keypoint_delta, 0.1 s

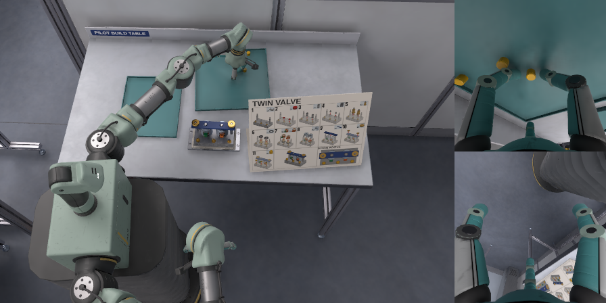R -74 1250 269, 0 100 0, -7 0 100, 142, tips 0 -82 147, 71 41 147, -71 41 147. L -2 1413 1096, -12 99 7, -6 7 -100, 94, tips 0 27 147, 23 -13 147, -97 -56 127. Base. Camera 1436, -2 89 45, 100 2 0

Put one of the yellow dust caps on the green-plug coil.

R500500500 L500500500500499509499500491t500492500i495503501m499499499 B500500500
